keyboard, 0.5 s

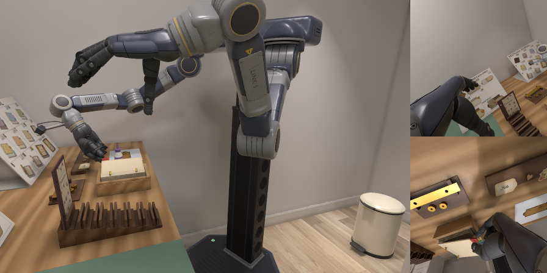R -362 283 772, 82 30 -48, -6 89 45, 4, tips 15 33 124, 15 61 126, 6 44 74, -10 40 65, -22 40 58. L -152 33 404, -46 87 17, 88 44 16, 96, tips 15 12 123, 21 -106 124, 4 -106 125, -13 -107 122, -28 -104 102. Base. Camera 371, 0 25 97, 100 -2 0

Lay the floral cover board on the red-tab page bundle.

R> a11 r1 w6 x1 little 0 -1 1
